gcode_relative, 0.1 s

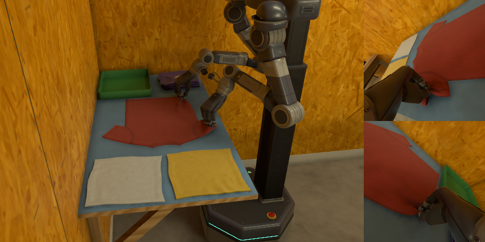R 346 -143 817, 3 0 -100, 100 0 3, 0, tips 16 39 125, 22 50 126, 2 47 124, -12 47 122, -28 49 109. L 274 138 824, 2 2 -100, -86 -51 -3, 0, tips 16 -39 125, 22 -52 126, 2 -46 125, -12 -47 122, -27 -49 110. Base. Camera 563 1373 1564, -12 -86 -50, -99 14 -1

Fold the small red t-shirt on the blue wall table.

T1 G91 G1 X1.0 Y0.0 Z3.8 A0.0 B0.5 C0.0 S0.0
T2 G91 G1 X4.9 Y-0.2 Z8.8 A-0.2 B0.3 C-1.5 S0.0
M100 (base) 0.3 0.0 0.0
